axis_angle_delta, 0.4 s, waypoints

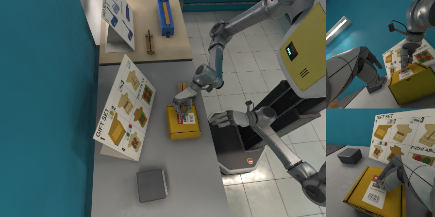R 526 43 891, 0 61 -79, 100 0 0, 0, tips 18 44 133, 18 55 135, 7 48 69, -11 46 61. L 401 107 945, 79 -2 -61, -61 -6 -79, 16, tips 15 -28 134, 16 -73 135, 7 -47 80, -11 -44 71. Base. Camera 708 416 1734, -10 -45 -89, -99 12 5

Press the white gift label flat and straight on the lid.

right position: -3.1 0.0 -0.2; rotation: -0.49 0.87 0.01 0.3; thumb: 0.6 2.9 -1.4; index: 0.7 -2.9 -1.5; middle: 0.0 0.0 -0.1; ring: 0.0 0.1 -0.1
left position: -0.1 -0.1 0.1; rotation: 0.07 -0.06 1.00 0.8; gripper: 1.6; thumb: 0.0 0.0 0.0; index: 0.0 0.0 0.0; middle: 0.0 0.0 0.0; ring: 0.0 0.0 0.0
base: 0.0 0.0 -0.1
